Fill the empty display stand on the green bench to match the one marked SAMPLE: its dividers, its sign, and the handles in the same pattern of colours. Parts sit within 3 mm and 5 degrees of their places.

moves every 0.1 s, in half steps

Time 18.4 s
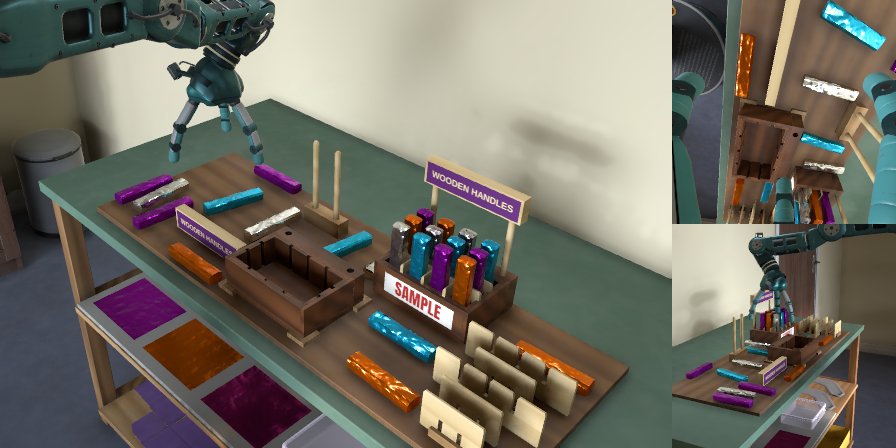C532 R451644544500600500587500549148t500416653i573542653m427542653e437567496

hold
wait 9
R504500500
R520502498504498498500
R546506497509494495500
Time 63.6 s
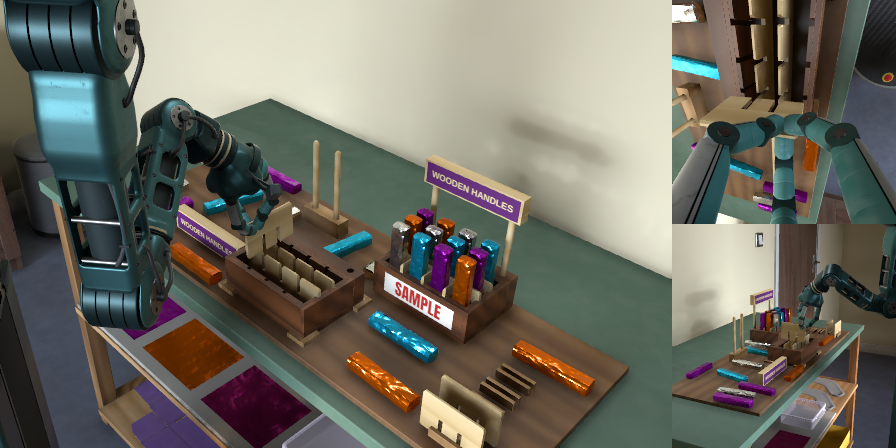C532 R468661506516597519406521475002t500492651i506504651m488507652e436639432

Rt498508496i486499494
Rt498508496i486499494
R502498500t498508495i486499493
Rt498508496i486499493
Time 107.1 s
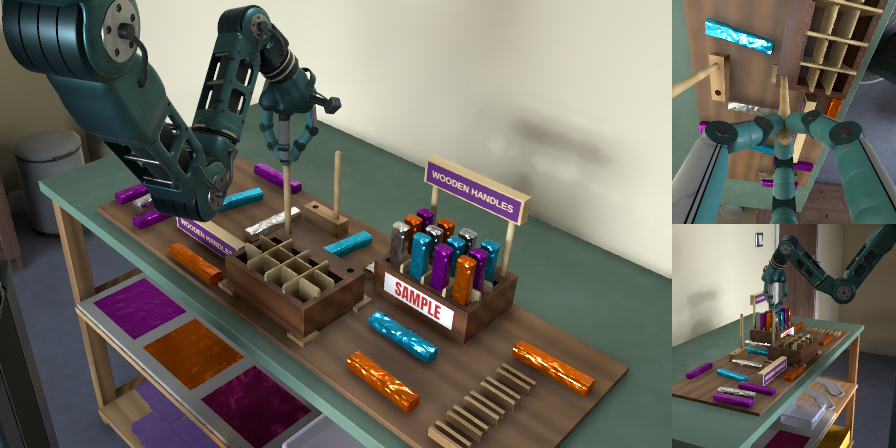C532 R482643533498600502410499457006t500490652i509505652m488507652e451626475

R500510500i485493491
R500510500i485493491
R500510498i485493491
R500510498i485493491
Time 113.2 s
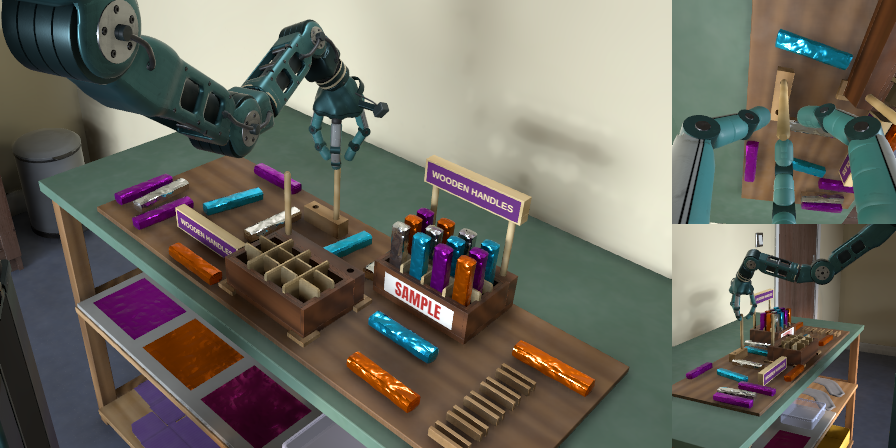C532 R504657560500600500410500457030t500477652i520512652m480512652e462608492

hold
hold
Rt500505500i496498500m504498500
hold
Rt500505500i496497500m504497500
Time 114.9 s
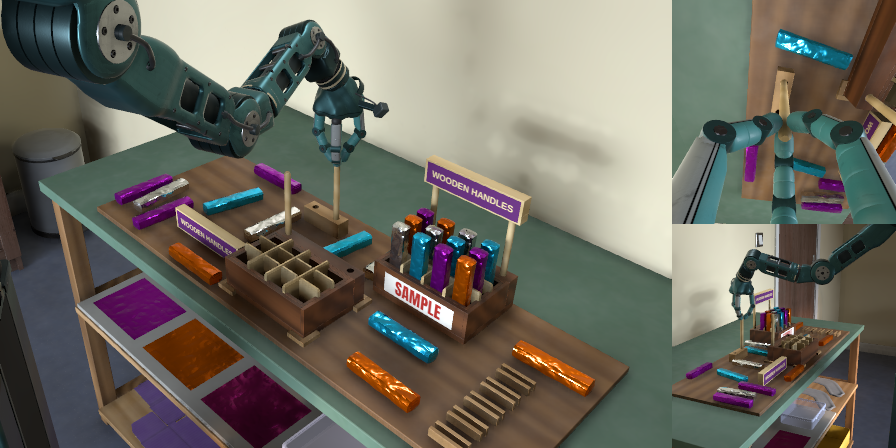C532 R504656559500600500410500457006t500489652i510506652m490506652e462608492

R500488500
R500480500
R500474500
R500468500
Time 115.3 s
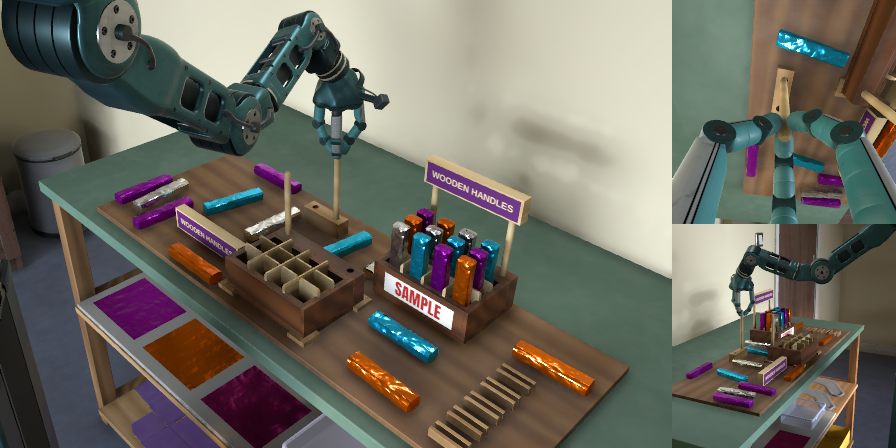C532 R504652560500600500409500457006t500489652i510506652m490506652e462608492

R500464500
R500460500
R500458500
R500460500
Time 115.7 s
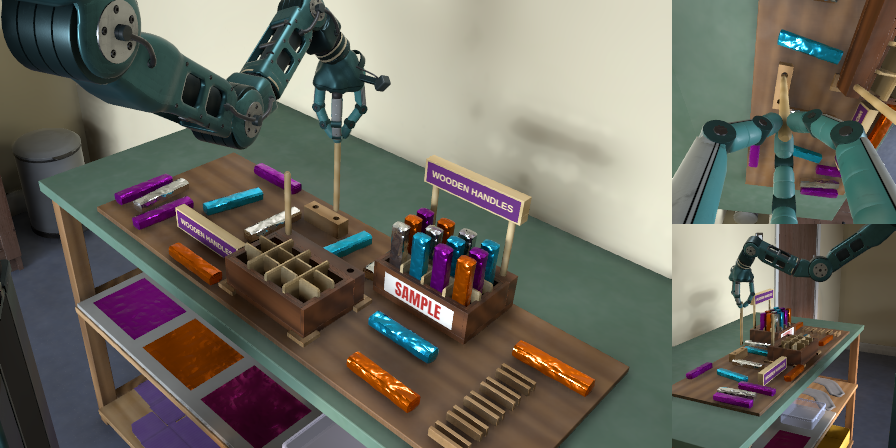C532 R504643560500600500410501457006t500489652i510506652m490506652e463606494

R500466500
R500476500
R500488500
hold
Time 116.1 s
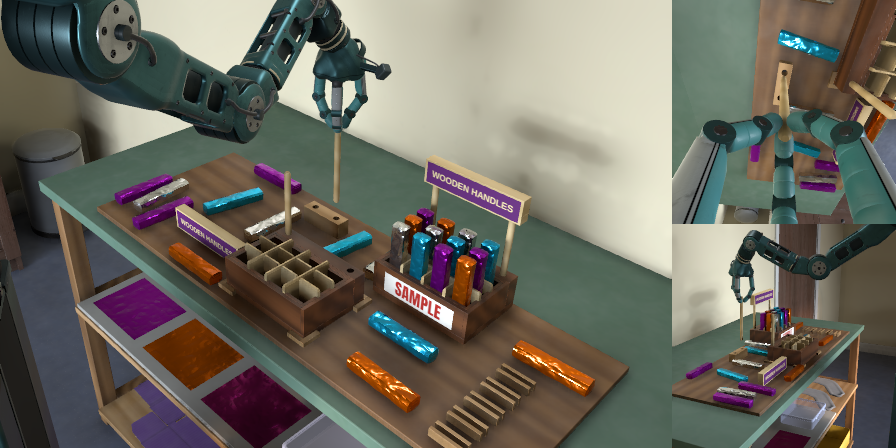C532 R504639560500600500409500457006t500489652i510506652m490506652e463604495

hold
hold
R503496475
R508490449498500500500
R514486424
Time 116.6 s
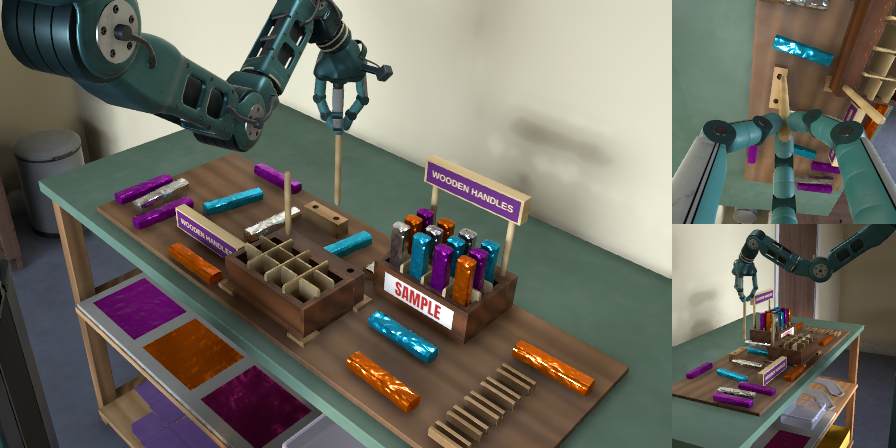C532 R505638554500600500410500457006t500489652i510506652m490506652e464607492

R514484408
R516482392
R515480384
R514480378496500500500
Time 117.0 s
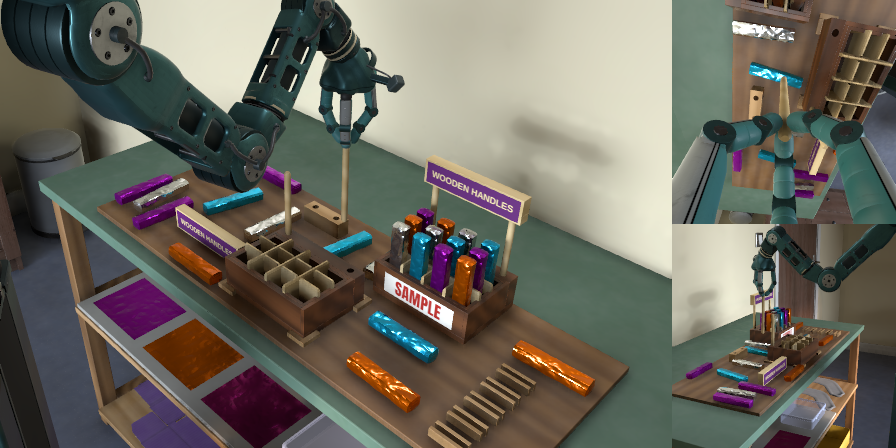C532 R508634532501600500409501458006t500489652i510506652m490506652e465618480

R513484380
R512494390
R510506406498500500500
R505526441
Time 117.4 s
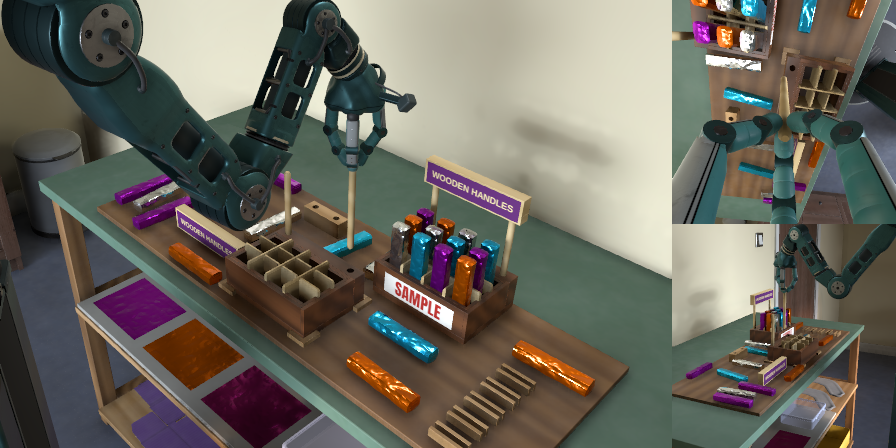C532 R510632509501600499410501457006t500489652i510506652m490506652e466625468

R501540476
R499530494
hold
hold
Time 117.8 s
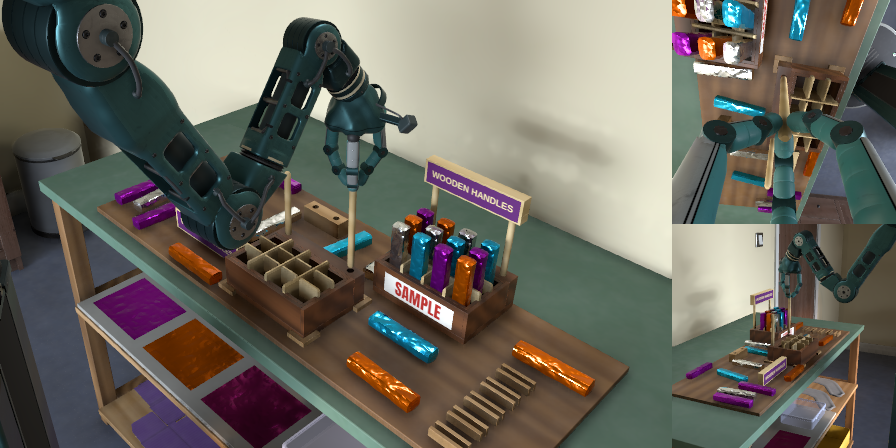C532 R510638505501600499410500457006t500489652i510506652m490506652e464628464

R500500500
hold
R500502500
R500504500
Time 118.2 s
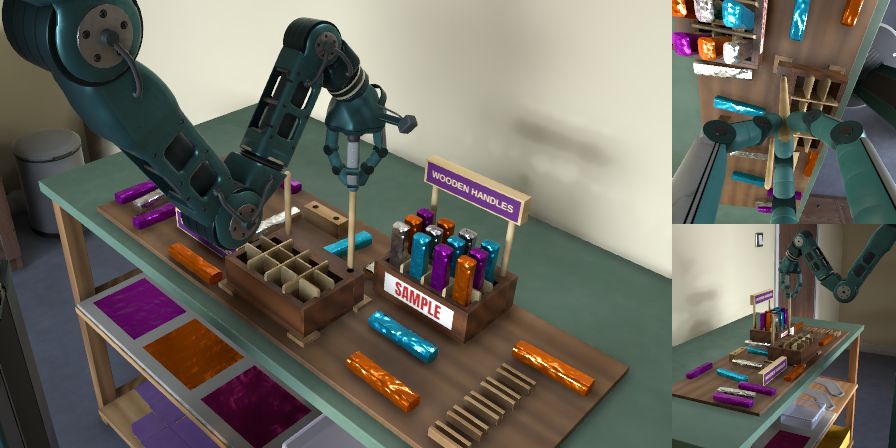C532 R510638505501600499410500457006t500489652i510506652m490506652e464628464

R500508500
R500510500
R500510500
R500510500
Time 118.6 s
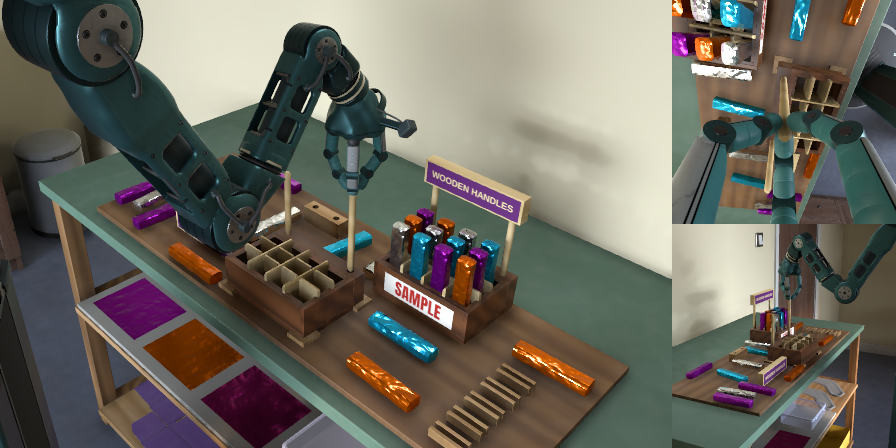C532 R510640505501600498409500457006t500489652i510506652m490506652e463629463

R500510500
R500510500
R500510500
R500512498
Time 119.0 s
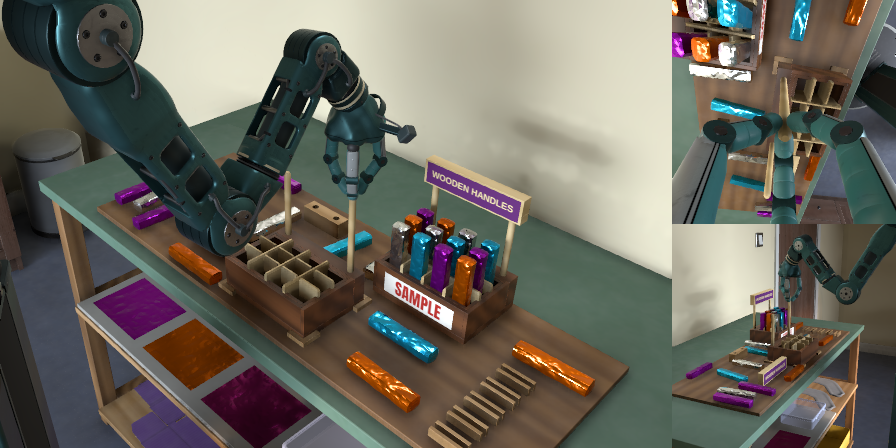C532 R510642505501600499410500457006t500489652i510506652m490506652e462629462

R500512498
R500510500
R500510500
R500510500
